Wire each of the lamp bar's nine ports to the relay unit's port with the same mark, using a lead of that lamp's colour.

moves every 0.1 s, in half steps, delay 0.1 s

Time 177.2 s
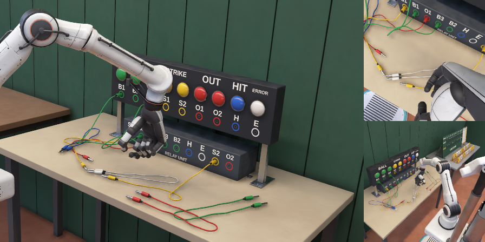C518 R463662646445574462539564566016t525541655i524593656m509562605r486557594l470555585e401554609

R444520510529458528500
R447526515530458526500
R450530521533458523500
R454536528536460520500
R460540534537462516500
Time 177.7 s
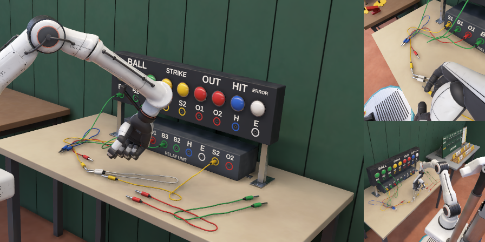C518 R449667649446573458494546589016t525541655i524593656m509562605r486557594l470555585e406559611

R466542539541462512500
R473542543541466509500
R480538542537472505500
R487530537530478501500
R492520526523486499500
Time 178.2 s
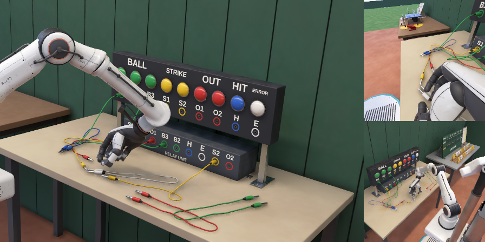C518 R441679660452582468459511591016t525541655i524593656m509562605r486557594l470555585e411568616

R496514518517490500500
R499508510510496498500
hold
hold
R499500499500500500500
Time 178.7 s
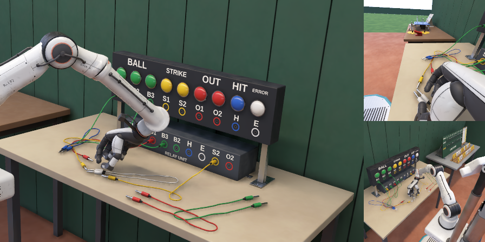C518 R440682665455586475452500588016t525541655i524593656m509562605r486557594l470555585e413571618

R497502503
R496510518500502500500
R497518533
R496524527500502500500
R495524514
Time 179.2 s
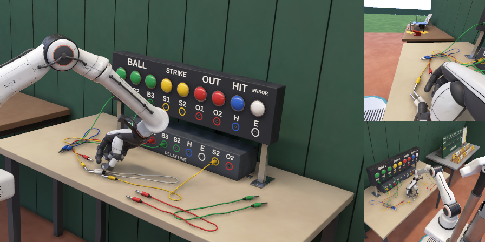C518 R439685670454585475453500588016t525541655i524593656m509562605r486557594l470555585e413573620

R496522504
R497516500
R500512497
R497512497
R499508499t499499500
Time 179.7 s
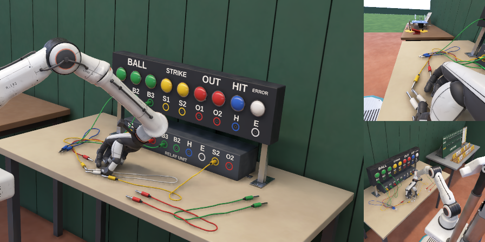C518 R439689671454586476453500588015t525541654i524593656m509562605r486557594l470555585e414576621

hold
Rt498498501
hold
R499500499t499498501
hold
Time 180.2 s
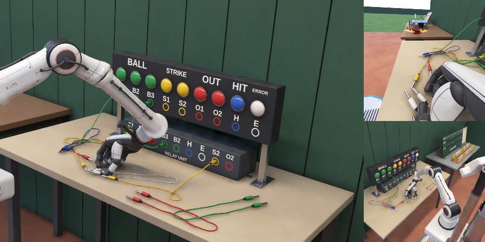C518 R439690671454586476453500588016t524540655i524593656m509562605r486557594l470555585e414576621

hold
hold
R500500508t500505500i500496500
R500502517t501504499i500496499m500500499r500500499l500500499
R499504521t501510497i501491497m500500496r500500496l500501497
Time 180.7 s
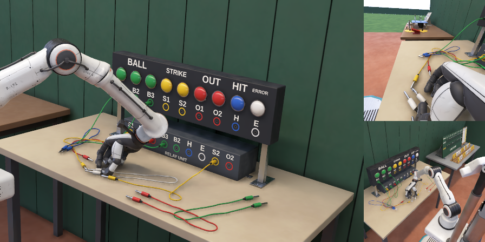C518 R439690673454586476453500588012t524542655i525591656m509562605r486557594l470555585e414577622

R499504521t502514494i502487494m500499495l501501496
R500504520t502514494i503487494m500500495r500500496l501501496
R500506517t501509497i501492497m500500495r500500496l501501496
R499506510t499491504i498508505m500500503r500500503l500500503
Rt499489504i498510505m500500507r500501505l500499502
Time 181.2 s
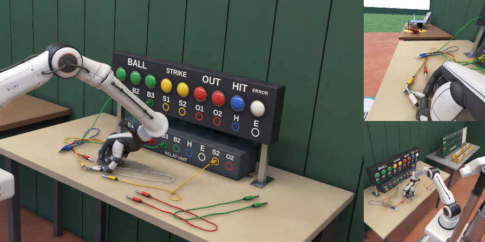C518 R439691677454586476453500588000t526552651i526582653m509561598r486557588l470557579e415579625

R499502499t499488505i498511505l500499502
Rt498492504i498509504r500500502l500500502
Rt498494503
Rl500500502
Rt498496501i499505502
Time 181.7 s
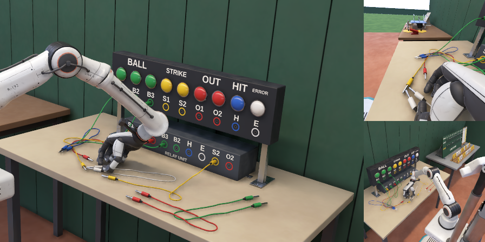C518 R439690678454586476453500589013t525542655i524590657m509562605r486557594l469556584e414579625

R491500492500488500500t498493501i499509502
R481488488500474500500i498509502
R481492491500476500500t499495500i499506501
R493504496500488500500t500502499i500498499
R499514499t501505499i501494498
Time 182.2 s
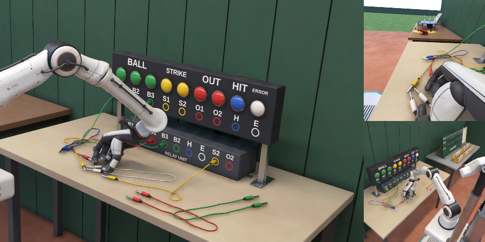C518 R437689676459586471442500581024t523535656i523599659m509562605r486557594l469556584e413579626

R499512499t501505499
R498510496t500500499i500498499
R498508496t500504498i501494498m500500498r500500498l501500499
Rt501510496i502489496m500500495r500500496l501501496
Rt501515495i502486494r500500496
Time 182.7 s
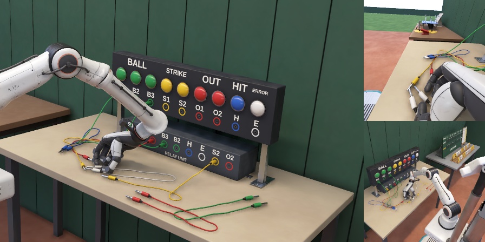C518 R437691676459586470441500581014t525541653i525591655m509561604r486557593l470556584e414580627

Rt499497502i499505502m499500503r500500502l500499502
Rt498491504m499500503r500500503
Rt498488505m500500503l500500503
Rt499502502i500498502m500501502r500500501l500500501
R499506499t499507501i500497501
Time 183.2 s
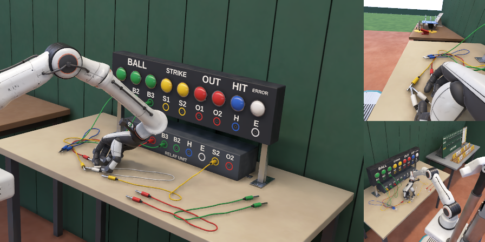C518 R437691676459586470441500581013t525542654i525591655m509561604r486557593l470556584e414580627

Ri500496501
R497508497t499504500i500496500
Ri500496501
Ri500496500
Rt499502500i500496500
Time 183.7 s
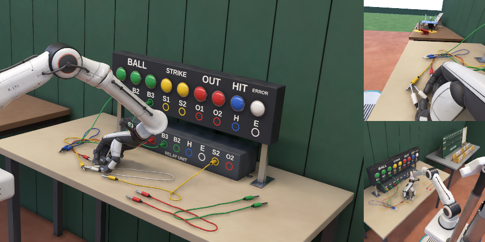C518 R437690676459586470441500581004t526548654i525586656m509562606r486557594l469555585e414580627

Rt499503500i501496500
Ri501496501
Rt499502499i500498499m500500499l501500499
Rt500509496i501492496m500500496r500501496l501501497
Rt500515494i502486493m500499495r500500496l501501496
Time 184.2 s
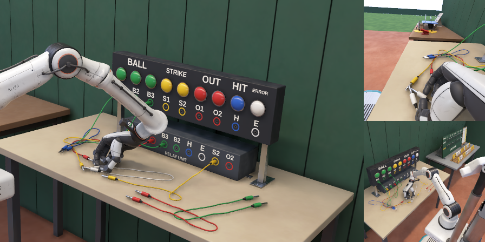C518 R437691676459586470441500581000t526551653i526581655m509562604r486557593l470556584e414580627

Rt501515494i503486493m500500495r500500496l501501496
Rm500500495r499500496l501501496
R499500499m500500496r499500496
R499494499m500500496r500501496l500501497
R499480499m500500496r500501496l500501497
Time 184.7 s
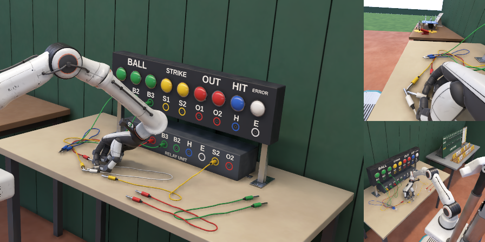C518 R437691676459586470441500581000t525553653i528580655m509562597r486557586l470557578e414580627

R499466499t501510496i500490495m500500496r500501496l500501497
R499464499t501506498i499494498m500500496r500501496l500501497
R500472500t501505498m500501496l500501497
R500480500r499502498
Rm500502498r499502498
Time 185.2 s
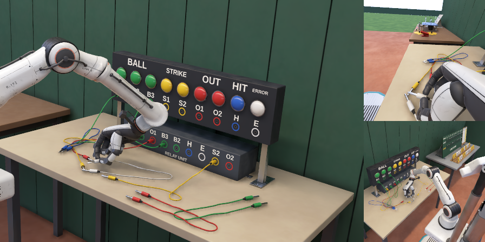C518 R437683676459586470441500581000t524553654i526581656m509563590r486559581l469559573e412576626

hold
hold
hold
R495496487490502502500
R491490475482506502500
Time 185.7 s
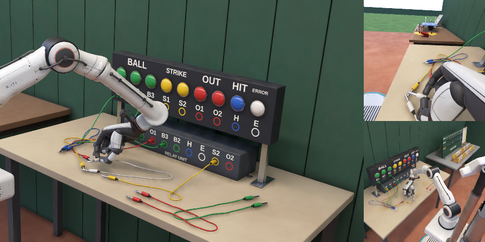C518 R436682675458585468442502581000t524552654i526581656m509564589r486560580l469559572e412575626

R491482463473508499500t501506497i502493496r500501499
R490476452465512499500t501508496i502491495
R492472448456516497500t501510496i502490494
R496468444450518491500t502511495i502488494
R503466448449520487500t502513494i502487493
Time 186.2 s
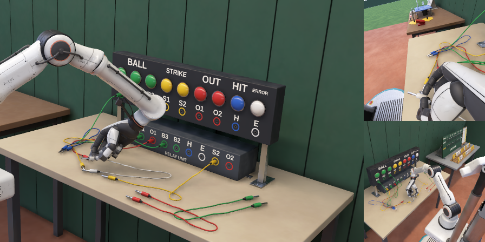C518 R434675661454571446454533582000t524553653i526580656m509564589r486561579l469559572e408568623

R510466454450522483500t502514493i502486492
R517466461453524477500
R522468468455524471500t502515493i503485492
R528472474460526467500
R531472479464526466500
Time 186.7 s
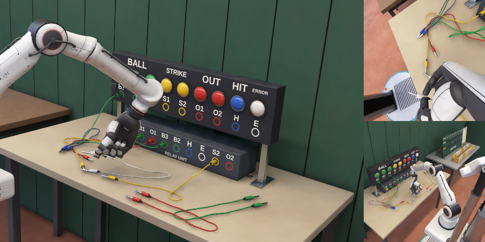C518 R438666651452555432481569569000t524553653i526580656m509564589r486561579l469559572e403562622

R535474484467526463500
R536478488471528461500
R541480492473528458500
R544482495478528457500
R547484500480530454500
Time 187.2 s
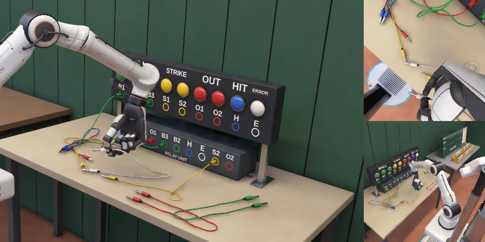C518 R449660647451552430526585546000t524553654i526580656m509564589r486561579l469559572e398556621

R547488503483530454500
R548490507486530454500
R550492509490530452500
R553496509495528451500
R554498513497528451500
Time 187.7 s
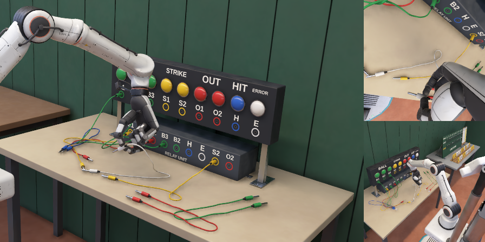C518 R464657649457566438574565518000t524553654i526580656m509564589r486561579l469559572e393553621

R557498516500528450500
R557500516503528450500
R557502518506528450500
R557502521510528449500
R559504523514526450500
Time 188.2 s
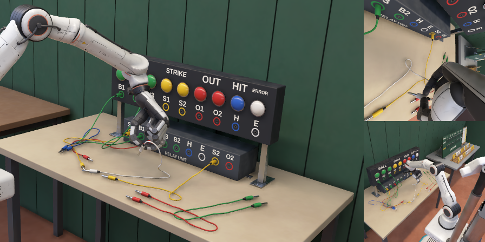C518 R481658654475584452597525494000t524553654i526580656m509564589r486561579l469559572e391552623

R561506523517524450500
R560508524519522451500
R557508524523520453500
R554508524527518454500
R553510526529514458500
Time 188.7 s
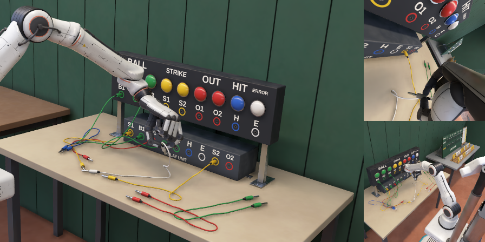C518 R497660661503595470596489475000t524553654i526580656m509564589r486561579l469559572e391554625

R550512526532512461500
R547512523533512462500
R546514521536510465500
R543516522537508469500
R536518520538506475500
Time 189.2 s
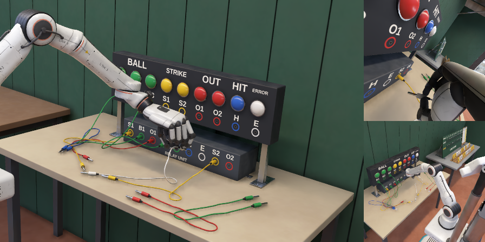C518 R514663670536593500584468456000t524553654i526580656m509564589r486561579l469559572e395557626

R532518519540506478500
R527520515542506482500
R523526514538504486500
R519544518524502492500
R516560521
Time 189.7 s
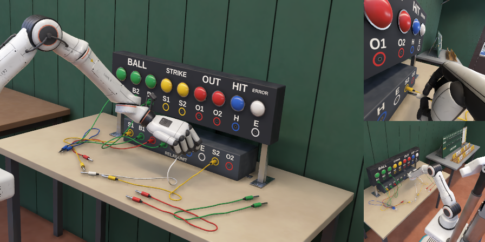C518 R522669676549583527577473442000t524553654i526580656m509564589r486561579l469559572e400562627

R513556518501500499500
R509538511
R504518504
R500506500t503514494i503487493
Rt502509497i502491496m500500499r499501499l500500499
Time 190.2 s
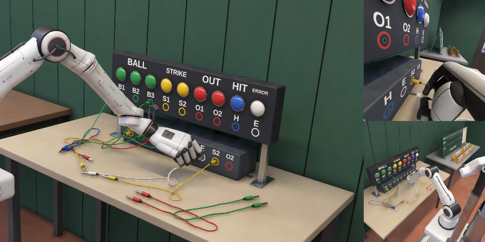C518 R525678679550582528577473442000t524553654i526580656m509564589r486561579l469559572e404569630

Rt502507498i501493497
Rt501507497
R501500501501502499500l501500500
R503502506499508499500m500500501
R504502510499510499500
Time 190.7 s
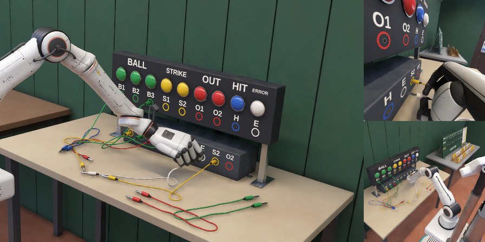C518 R525679680551582526575472440000t524553654i526580657m509564588r485561579l469559571e404570631

R506500511
R507500510
R507500510
R507498513
R507498513
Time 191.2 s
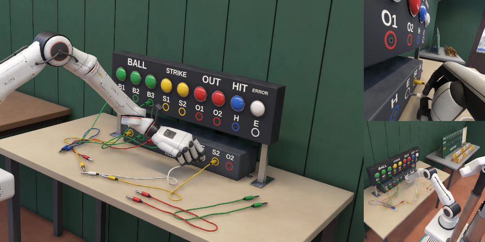C518 R527679683552582525574472438000t524553654i526580657m509564589r485561579l469559571e405573633

R507500510
hold
hold
hold
hold
